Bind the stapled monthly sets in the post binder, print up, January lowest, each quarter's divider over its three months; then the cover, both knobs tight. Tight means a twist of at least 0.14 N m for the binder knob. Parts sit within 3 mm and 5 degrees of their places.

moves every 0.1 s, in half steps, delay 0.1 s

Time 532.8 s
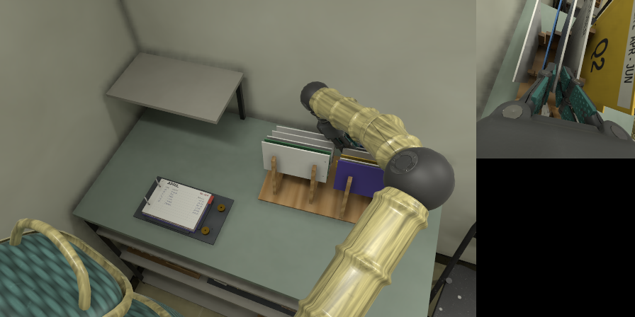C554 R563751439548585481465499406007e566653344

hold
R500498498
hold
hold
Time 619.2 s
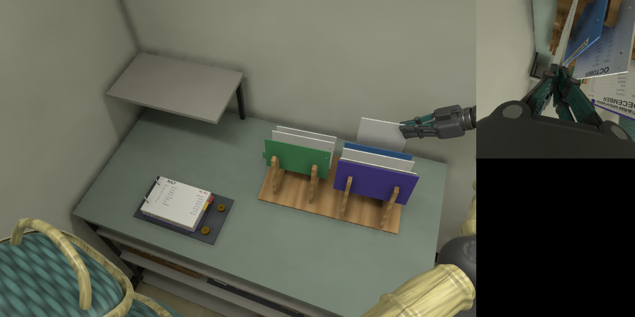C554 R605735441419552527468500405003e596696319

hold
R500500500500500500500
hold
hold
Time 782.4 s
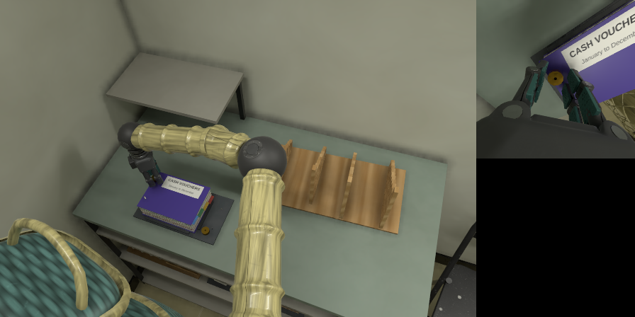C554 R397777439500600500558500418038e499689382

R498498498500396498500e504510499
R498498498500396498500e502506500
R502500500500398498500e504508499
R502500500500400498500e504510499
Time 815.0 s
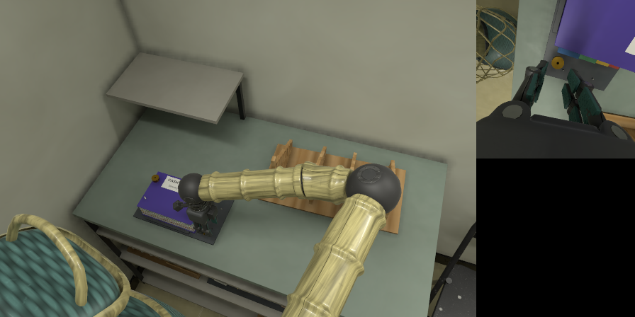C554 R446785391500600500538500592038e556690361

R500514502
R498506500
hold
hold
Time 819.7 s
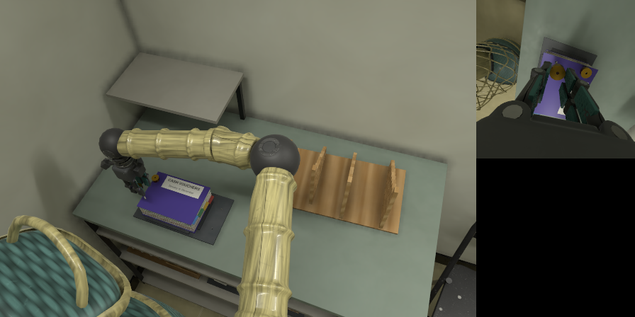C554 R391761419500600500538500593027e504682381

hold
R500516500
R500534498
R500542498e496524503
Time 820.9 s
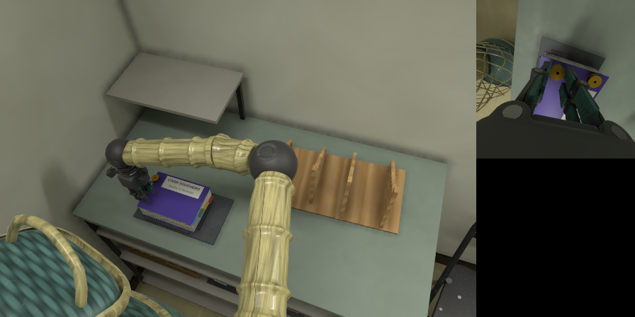C554 R391773419500600500538500593027e503688382

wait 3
R502502498
R502506498
R500508500
R500508500
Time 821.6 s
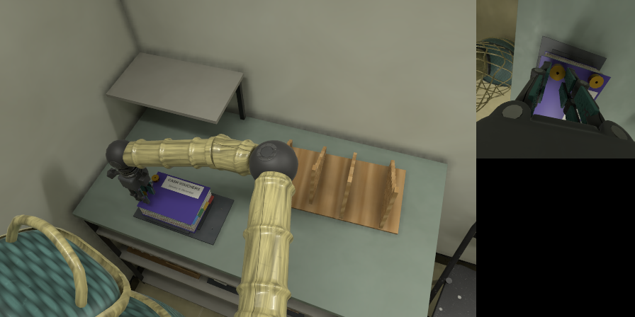C554 R391774419499600500538500593027e503688382

R500510500
R500508500
R500508500e500508500
R500500500
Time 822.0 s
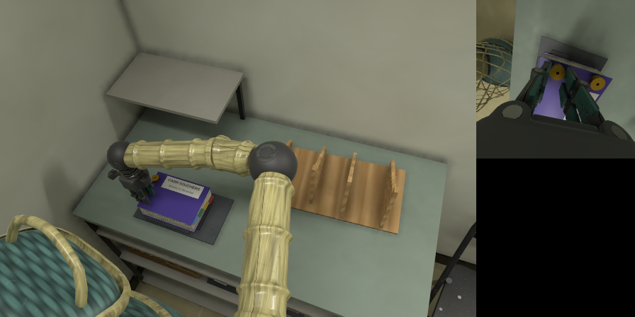C554 R391775419499600500538500593027e503689382

hold
hold
hold
hold
hold
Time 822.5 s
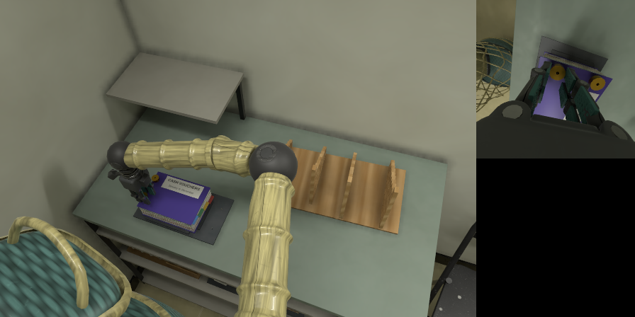C554 R391775419499600500538500593027e503689382

R500500500500500500511
hold
hold
hold
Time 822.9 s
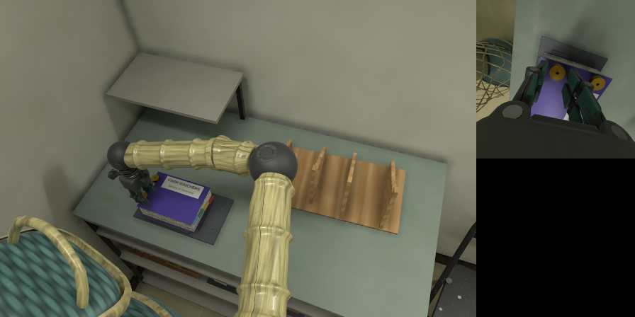C554 R391775419499600500538500593038e503689382

R498498498502490500500
R496500501502454500500
R494502501500416498500e494506501
R494502501500400498500e498510500
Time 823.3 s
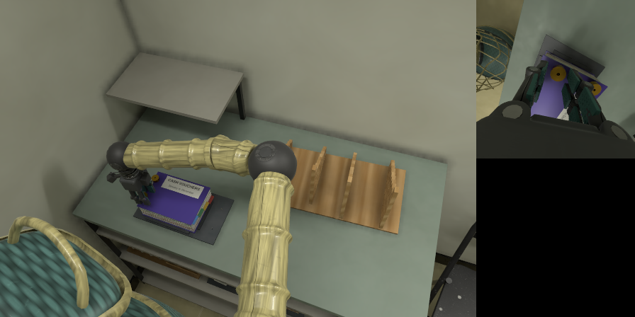C554 R390775419500600500495500600038e502689382

R494502503502398500500e498506500
R494502503502400500500e498510500
R494500501500400500500e498512500
R492502501500398500500e494508501
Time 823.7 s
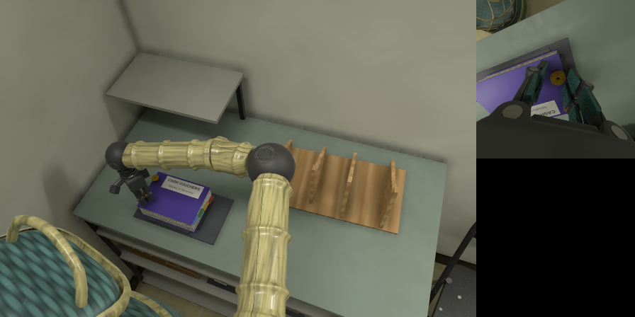C554 R389776420499600500434499575038e501691382

R494502501502398500500e496504501
R498500500502398500500e500502500
R500500500500408500500e502504500
R500500502500446500500
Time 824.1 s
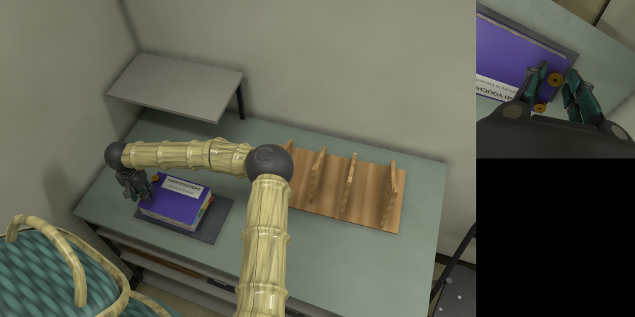C554 R389776420499600500400499504038e501692382

hold
R500498500500498500500
R500500498
hold
hold
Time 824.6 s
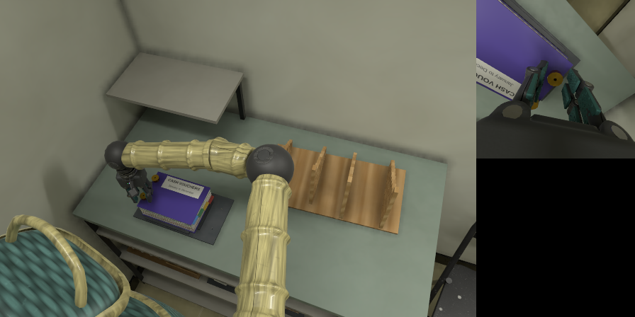C554 R389776420499600500400499501038e501692382

R500498500500500500481
hold
hold
hold
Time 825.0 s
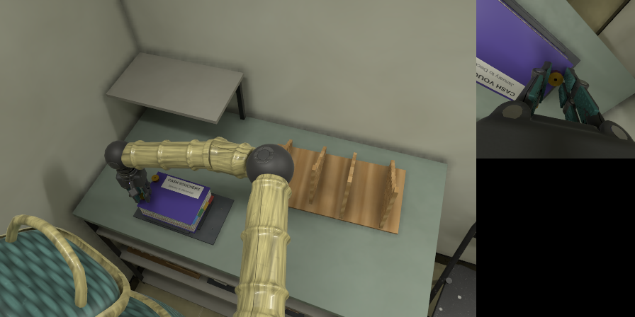C554 R389776420499600500400499501025e501692382

hold
R500500500500526500500e500500500
R500500500500568500500e500500500
R500500500500594500500e498500500
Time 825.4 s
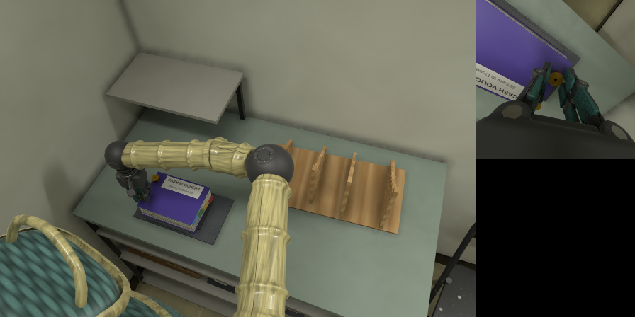C554 R389776420499600500403499525025e501692382

R500500500500600500500
R500500500500600500500e496496501
R500500500498600500500
R500500500498600502500e500496500
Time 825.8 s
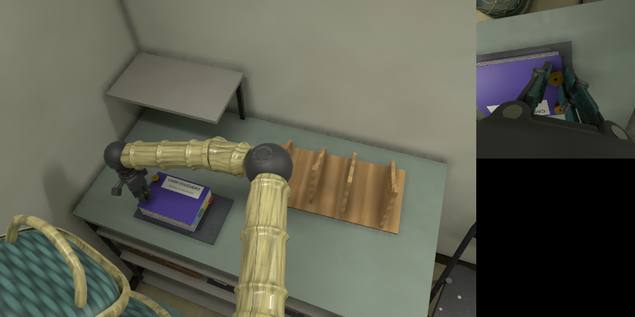C554 R389776420500600500448500585025e500690382

R500500500500600500500e498500500
R500500500500602500500
R500500498500602500500e496496501
R500500498500600500500
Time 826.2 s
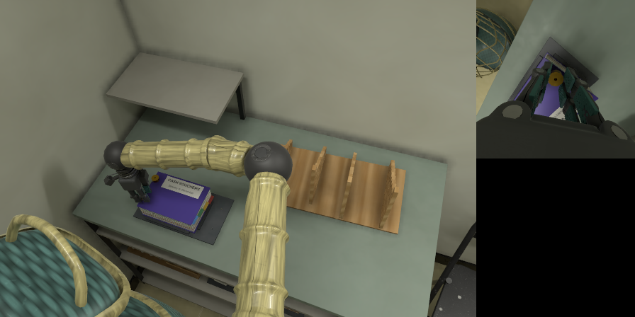C554 R389776420500600500522500598024e500689382

R500500498498600502500e498494500
R500500498498600502500e500498500
R500500498498600500500e496498501
R500500498498600500500
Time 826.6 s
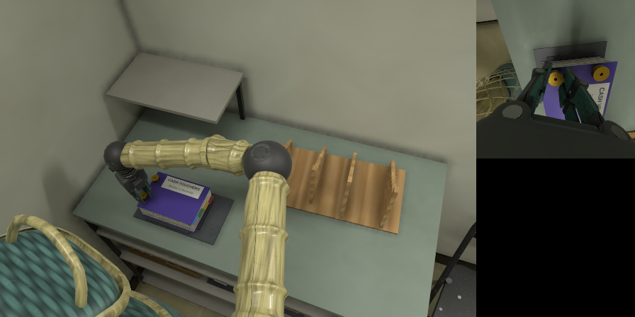C554 R389776420500600500588500547024e499688382

R500500498498602500500e496494501
R500500498498602500500
R500500498498600502500e496496501
R500500498500600502500e498498500
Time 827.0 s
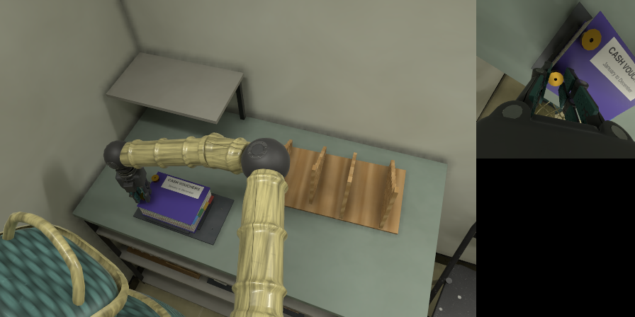C554 R389776420500600499598500481024e498686382

R500500498500600502500
R500500498498600500500e496486499
R500500498498600500500e498494500
R500500498500600502500
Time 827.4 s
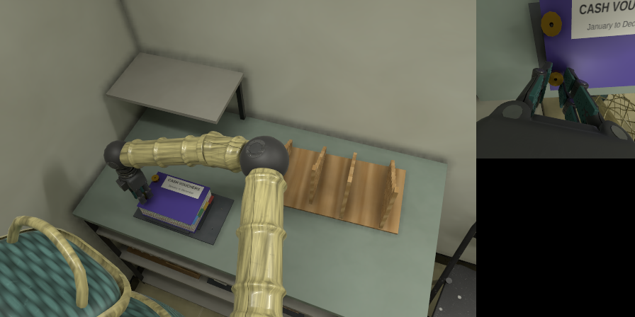C554 R389776420500600499558500418024e498684382

R498500500500578502500e496492501
R498500500500538500500
hold
hold
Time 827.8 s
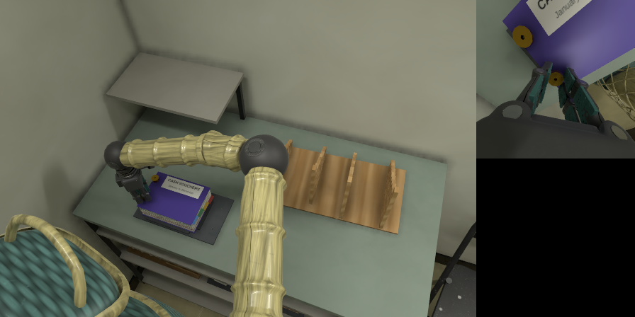C554 R389776420499600500525500403024e497682382

R498500500500498500514
hold
R500500500
hold
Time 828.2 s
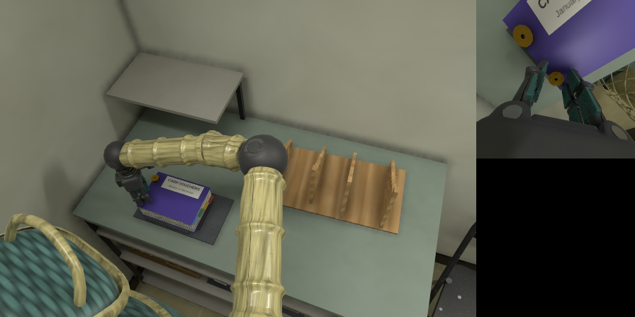C554 R388776420499600499526500403038e497682382

R502498500500494500500
R500498500500458500500e502504500
R500500500500420500500e506510499
R500500498500404500500e502516502
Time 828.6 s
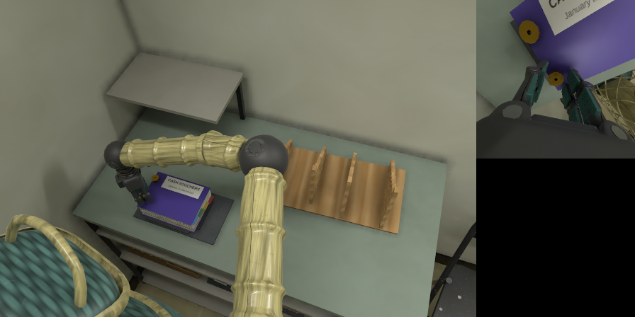C554 R389776420499600499555500416038e498683382

R500500500500402500500e500514502
R500500500502402500500e504508499
R500502498502400500500e504510499
R500498500502400498500e504508499
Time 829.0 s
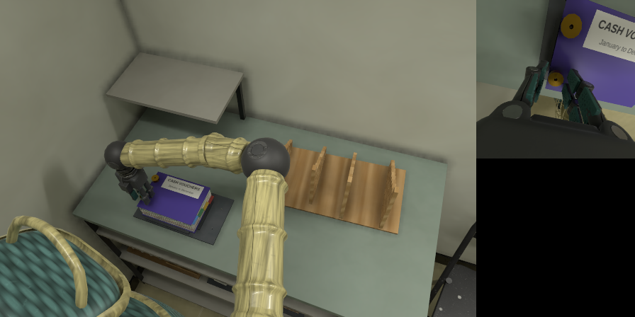C554 R389776420499600499597500476038e499686382

R500498502502402498500e504506499
R500500498500402500500e502510502
R500500500500402500500e502510500
R500502500502402500500e502506500
